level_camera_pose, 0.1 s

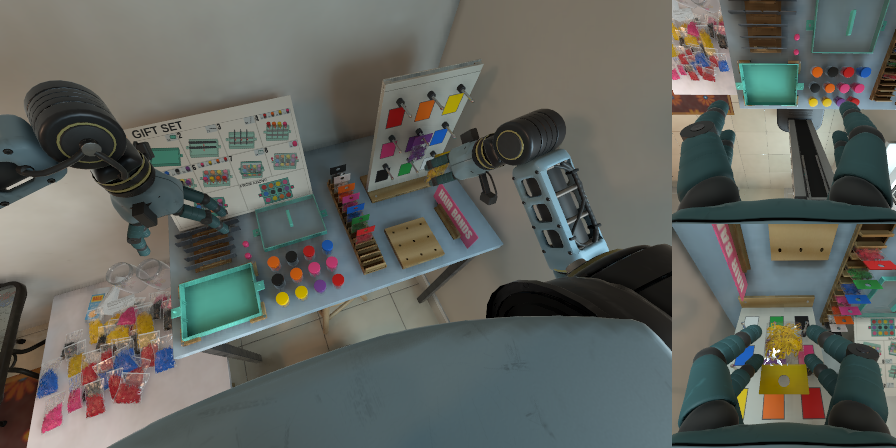R 247 474 413, -17 87 46, -94 -1 -33, 45, tips 19 -31 131, 19 31 131, -19 32 131, -19 -32 131. L -264 410 225, 0 100 0, 95 0 32, 112, tips 19 66 131, 19 -66 131, -19 -66 131, -19 66 131. Base. Camera 722, 0 87 50, 100 0 0
R562618353483587546406499467045t500500500i500500500m500500500r500500500 L434602306500600500595500532112t500500500i500500500m500500500r500500500 B500500500

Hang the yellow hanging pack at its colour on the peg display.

R573610366484587547405500468046m500498500r500503500
